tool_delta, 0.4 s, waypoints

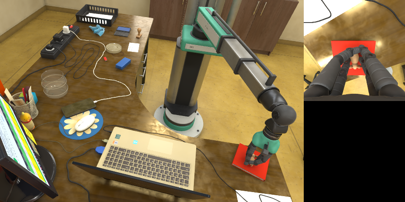R 491 738 474, -6 99 -12, -87 0 50, 0, tips 18 9 142, 18 19 157, -18 19 157, -18 -19 157. Camera 1536, 6 68 73, 100 -9 0

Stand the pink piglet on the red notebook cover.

R500500500500500500624t500421505i500555489m500555490r500445490
